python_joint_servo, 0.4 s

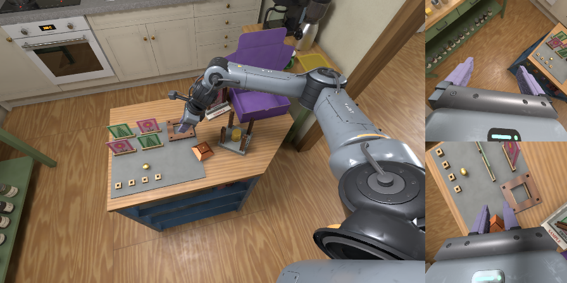R joints 52 63 -57 93 -62 -11 -105, 564 -351 172, 39 26 -89, 56 -83 0, 30. L joints 28 115 -2 134 -61 9 -47, 429 399 488, 64 -4 -77, -8 -100 -2, 94. Torso joints 706. Base. Head -54 59. Camera 200 -55 804, 30 -42 -86, -81 -59 0
right.servo_j([0.913, 1.094, -0.990, 1.632, -1.081, -0.188, -1.830])
right.gripper.move(0.030)
left.servo_j([0.485, 2.000, -0.038, 2.331, -1.067, 0.151, -0.812])
left.gripper.move(0.094)
torso.move(0.706)
base.move(0.000, 0.000, 0.000)
head.move(-0.941, 1.029)

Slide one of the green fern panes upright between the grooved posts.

right.servo_j([1.071, 0.809, -1.063, 1.255, -1.127, -0.119, -2.115])
left.servo_j([0.487, 1.999, -0.040, 2.331, -1.067, 0.152, -0.813])
